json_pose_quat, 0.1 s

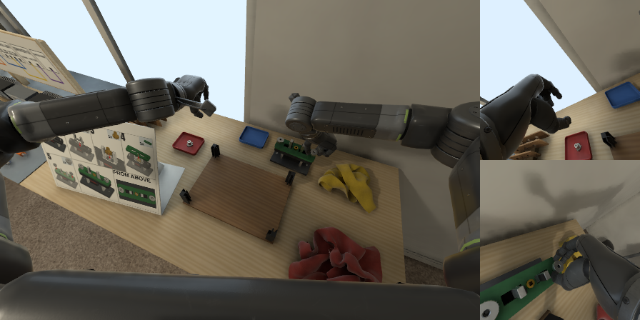R 473 -240 99, 0 0 -100, 17 -99 0, 21, tips 15 29 124, 25 64 126, 6 66 126, -10 40 62, -21 39 56. L 516 131 252, 35 -7 -93, -91 21 -36, 26, tips 15 -18 125, 15 -75 126, 6 -43 74, -10 -40 66, -21 -39 60. Base. Head 2 55. Camera 71 4 624, 56 2 -83, 4 -100 0
{"right": {"position": [0.473, -0.240, 0.099], "rotation": [0.001, -0.996, -0.086, -0.001], "gripper": 0.021, "thumb": [0.015, 0.029, 0.124], "index": [0.025, 0.064, 0.126], "middle": [0.006, 0.066, 0.126], "ring": [-0.010, 0.040, 0.062], "little": [-0.021, 0.039, 0.056]}, "left": {"position": [0.516, 0.131, 0.252], "rotation": [0.120, -0.614, 0.768, -0.139], "gripper": 0.026, "thumb": [0.015, -0.018, 0.125], "index": [0.015, -0.075, 0.126], "middle": [0.006, -0.043, 0.074], "ring": [-0.010, -0.040, 0.066], "little": [-0.021, -0.039, 0.060]}, "base": [0.000, 0.000, 0.000], "head": [0.036, 0.961]}

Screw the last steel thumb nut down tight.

{"right": {"position": [0.472, -0.241, 0.099], "rotation": [-0.001, -0.948, -0.318, 0.000], "gripper": 0.025, "thumb": [0.015, 0.027, 0.124], "index": [0.025, 0.065, 0.125], "middle": [0.006, 0.067, 0.126]}, "left": {"position": [0.515, 0.130, 0.252], "middle": [0.006, -0.043, 0.073], "ring": [-0.010, -0.040, 0.065]}, "base": [0.000, 0.000, 0.001]}
